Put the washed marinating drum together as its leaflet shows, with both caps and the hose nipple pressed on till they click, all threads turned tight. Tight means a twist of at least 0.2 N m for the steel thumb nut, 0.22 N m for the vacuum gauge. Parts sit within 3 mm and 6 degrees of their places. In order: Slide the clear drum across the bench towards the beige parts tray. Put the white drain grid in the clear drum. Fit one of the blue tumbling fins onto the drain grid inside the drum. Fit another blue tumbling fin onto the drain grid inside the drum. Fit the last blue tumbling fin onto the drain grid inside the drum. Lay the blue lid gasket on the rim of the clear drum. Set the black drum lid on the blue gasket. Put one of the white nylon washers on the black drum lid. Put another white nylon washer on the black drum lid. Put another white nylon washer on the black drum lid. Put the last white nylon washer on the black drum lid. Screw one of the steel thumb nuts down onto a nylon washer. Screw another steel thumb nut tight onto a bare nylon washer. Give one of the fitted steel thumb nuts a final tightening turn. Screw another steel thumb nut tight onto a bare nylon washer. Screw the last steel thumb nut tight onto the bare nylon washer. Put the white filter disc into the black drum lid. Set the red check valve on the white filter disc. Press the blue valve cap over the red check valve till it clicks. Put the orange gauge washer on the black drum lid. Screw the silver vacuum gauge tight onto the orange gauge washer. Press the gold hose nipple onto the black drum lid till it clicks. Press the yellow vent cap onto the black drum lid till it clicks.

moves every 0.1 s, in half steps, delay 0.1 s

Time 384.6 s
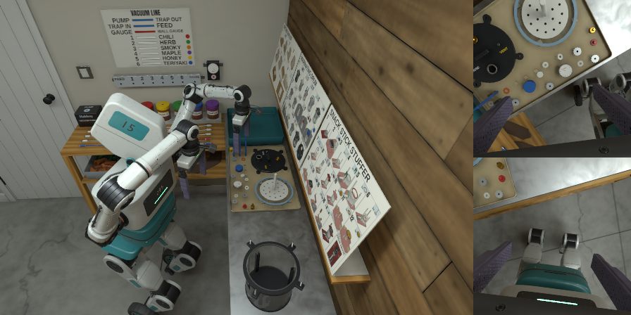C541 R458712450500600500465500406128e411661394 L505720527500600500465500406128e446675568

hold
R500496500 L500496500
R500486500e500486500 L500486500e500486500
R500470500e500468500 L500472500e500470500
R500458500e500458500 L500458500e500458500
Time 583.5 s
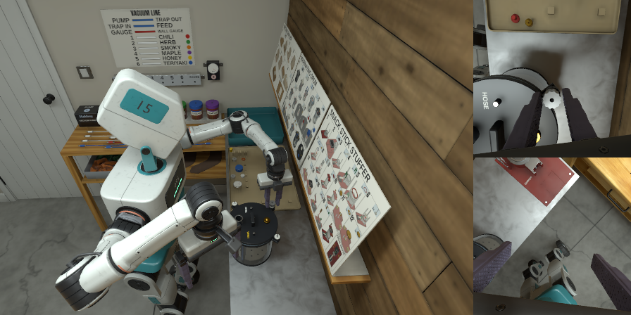C541 R483680345500600500419500441128e421647321 L535740448501600500595499532033e502681515

L500500500500396500487
L500500500500436500500
L500500500
L500500500500498500500
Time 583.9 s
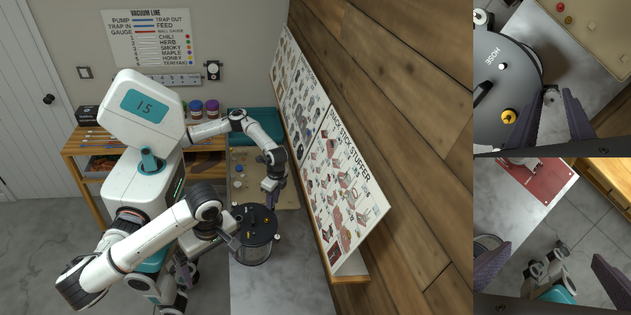C541 R483680345500600500419500441128e421648321 L535740448500600500560500580033e502678515

hold
hold
L500500500500508500494
L500500500500546500500
L500500500500588500500
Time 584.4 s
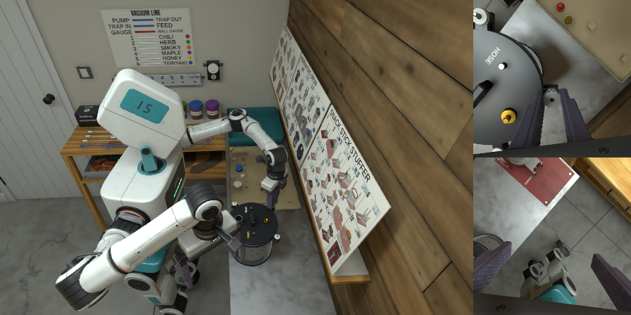C541 R483680345500600500419500441128e421648321 L535740448500600500562499579025e502678515

L500500500500608500500
L500500500500610500500
L500500500500610500500
L500500500500610500500
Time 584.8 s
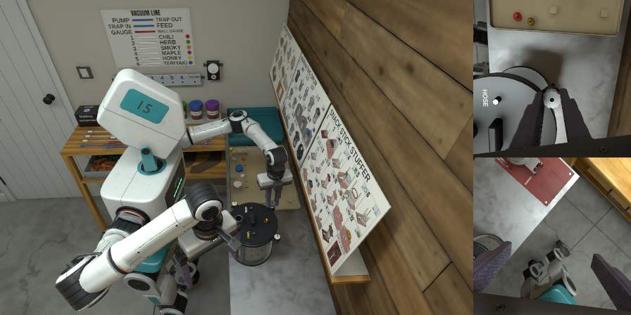C541 R483680345500600500419500441128e421648321 L535740448501600500599499516025e502681515

L500500500500610500500
L500500500500610500500
L502502499500610500500e500500500
L502502499500610500500
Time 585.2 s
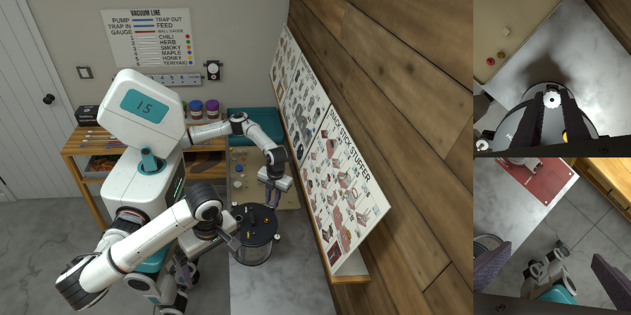C541 R483680345500600500419500441128e421648321 L535740448500600500577499437025e503683515

L502502499500610500500
L502502499500610500500
L502502499500612500500
L502502499500612500500
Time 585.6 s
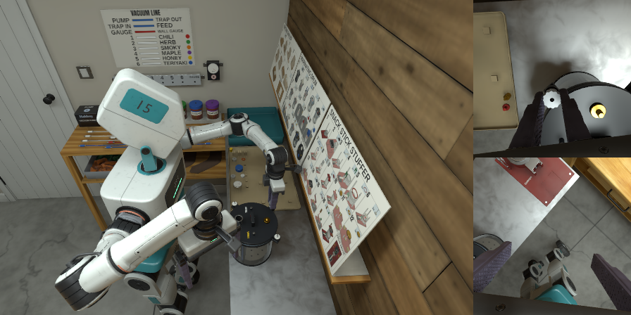C541 R483680345500600500419500441128e421647321 L535740448500600500504500400025e503684515

L502502499500610500500
L502502499500602500510
L502502499500564500508
hold
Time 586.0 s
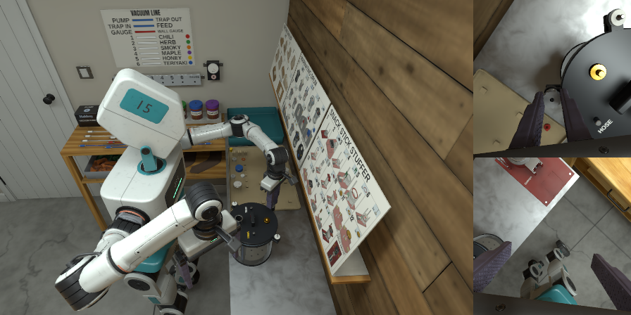C541 R483680345500600500419500441128e421647321 L535740448499600500429499429025e503685515

hold
L500500500500500500500
hold
hold
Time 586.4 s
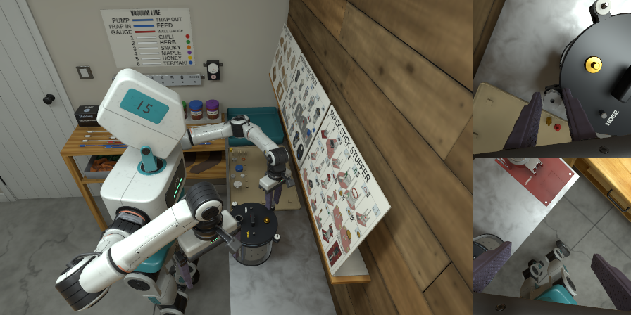C541 R483680345500600500419500441128e421647321 L535740448499600500423499437033e503686514

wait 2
L500500500500452500500
L500500500500406500500
L500500500500392500500
L500500500500390500500e498490501
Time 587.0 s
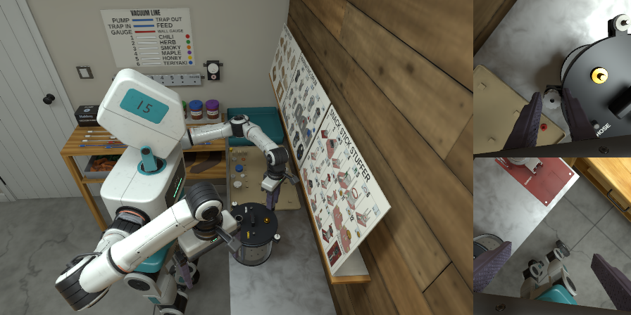C541 R483680345500600500419500441128e421647321 L535740448499600500449500414033e503685515

L500500500500390500500
L500500500500390500500
L500500500500390500500
L500500500500390500500
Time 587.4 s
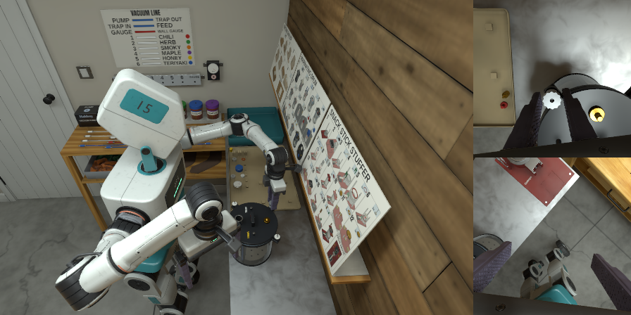C541 R483680345500600500419500441128e421648321 L535740448500600500531500405033e503684515

L500500500500390500500
L500500500500390500500e497486502
L500500500500390500500
L499500498500390500500
